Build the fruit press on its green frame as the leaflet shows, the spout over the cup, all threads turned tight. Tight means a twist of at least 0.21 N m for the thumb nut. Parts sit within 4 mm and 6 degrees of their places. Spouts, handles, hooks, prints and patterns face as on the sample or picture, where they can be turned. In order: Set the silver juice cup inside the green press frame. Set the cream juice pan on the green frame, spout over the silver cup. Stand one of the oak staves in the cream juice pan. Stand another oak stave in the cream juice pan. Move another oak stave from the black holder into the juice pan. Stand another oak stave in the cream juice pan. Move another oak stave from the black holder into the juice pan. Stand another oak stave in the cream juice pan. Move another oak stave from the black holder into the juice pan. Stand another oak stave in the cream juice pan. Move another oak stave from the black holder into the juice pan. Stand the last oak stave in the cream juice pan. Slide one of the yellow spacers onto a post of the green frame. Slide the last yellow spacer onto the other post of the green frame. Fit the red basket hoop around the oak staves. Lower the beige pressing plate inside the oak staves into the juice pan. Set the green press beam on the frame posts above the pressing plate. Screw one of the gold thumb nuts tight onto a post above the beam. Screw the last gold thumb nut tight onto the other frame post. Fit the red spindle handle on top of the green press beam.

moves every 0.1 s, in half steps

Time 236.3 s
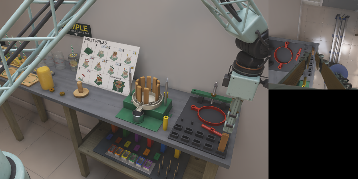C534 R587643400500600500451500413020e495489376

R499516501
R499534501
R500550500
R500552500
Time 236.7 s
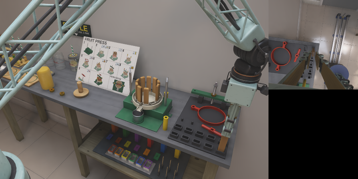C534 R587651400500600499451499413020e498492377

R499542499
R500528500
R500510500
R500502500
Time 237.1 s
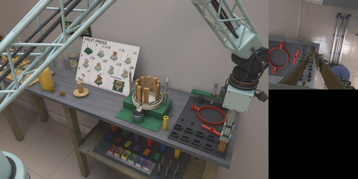C534 R587657400500600500451499413020e500495378

hold
R500500500500500500489
hold
hold
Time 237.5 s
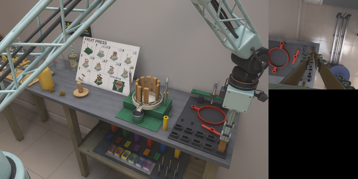C534 R587657400500600500451499413012e500495378

hold
R500500500501500499497
R500500500501500499497
hold
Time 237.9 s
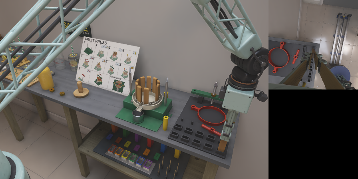C534 R587657400500600500451500413011e500495377

hold
hold
R500476500
R499450501
R495420506500498500500
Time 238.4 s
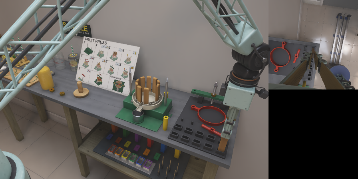C534 R586651400501600500451500413011e498492377

R487408515499494501500
R469408531499488501500
R452422548499480501500
R436450563499474501500
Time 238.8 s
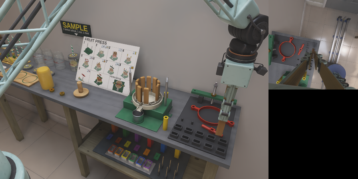C534 R580632407501600500459500409011e486481378

R426472574500470503500
R422490578500470503500
R422500578500468503500
R421502580500468503500
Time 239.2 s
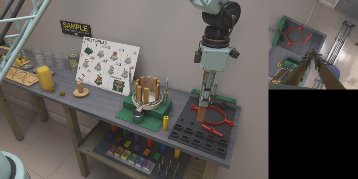C534 R564629423501600499481500402011e475474386

R422502578500468503500
R421502580502468504500
R419502578502468504500
R422502578503470503500
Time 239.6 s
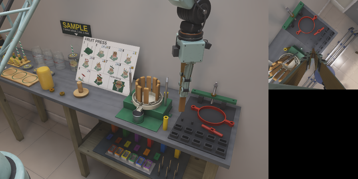C534 R547629440501600499505499400011e466471395

R421502580503470503500
R421500580501468501500
R421504580500468503500
R425506575502470504500
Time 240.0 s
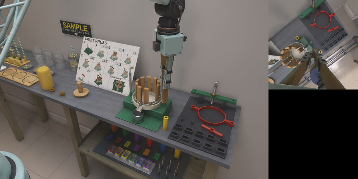C534 R529629458502600499528498404011e457468404

R433514569503472503500
R453524547503482503500
R477532523503492503500
R496526504
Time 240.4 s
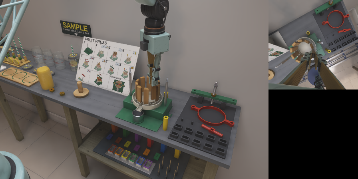C534 R519634468502600499542498409011e453469411

hold
R501498499501500501500
hold
R500502500
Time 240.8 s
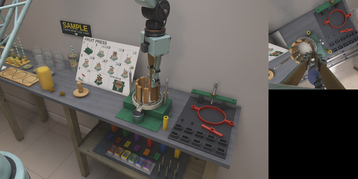C534 R519635468501600500542500409011e454470411

R499508499
R500516500
R501518499
R501516499
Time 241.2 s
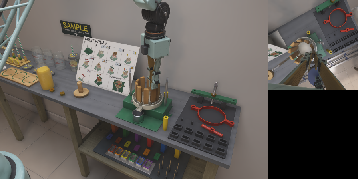C534 R519638468500600500542500409011e455471412

R500520500
R500526500
R500524500
R500516500
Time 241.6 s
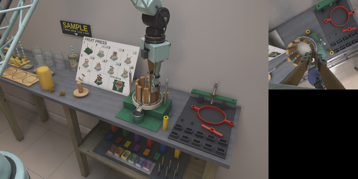C534 R519643468500600500542500409011e457473414

hold
R501502501
hold
hold
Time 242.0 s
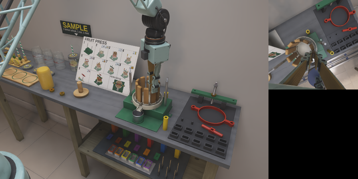C534 R519643468500600500542500409011e457474414

R500502500500500500509
hold
hold
hold
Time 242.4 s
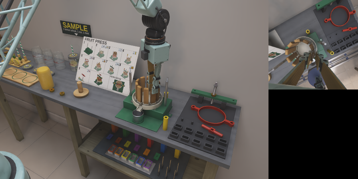C534 R519644468500600500542500409020e457474414

hold
hold
hold
hold
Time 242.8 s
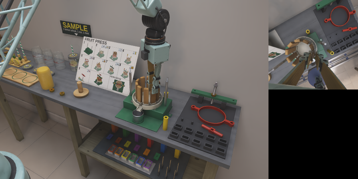C534 R519644468500600500542500409020e457474414

R500480500
R501458499500500500516
R504432493
R509424481499502501500
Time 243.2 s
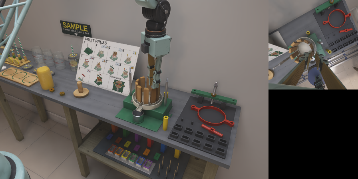C534 R520633467501600500542500409026e454470411

R520442456499506501500
R532476434499510501500
R538518424499510501500
R535546424500510500500
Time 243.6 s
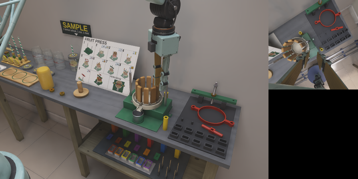C534 R526630453500600500536500407036e455466402

R532564432500510500500
R528570439499508499500
R523576453499506499500
R515578468499504499500
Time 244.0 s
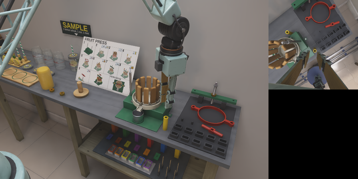C534 R532646441499600501530501405036e465472399

R506564484
R501544496
R500520500
hold
